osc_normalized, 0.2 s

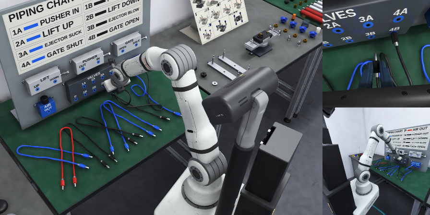R 641 -167 77, 47 -18 -87, -36 -93 0, 13. Base. Camera -219 809 1222, 37 -62 -69, -83 -55 4

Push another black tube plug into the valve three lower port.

[0.074, -0.020, -0.029, 0.001, 0.004, 0.107, 0.99, 0.000, 0.000, 0.000]
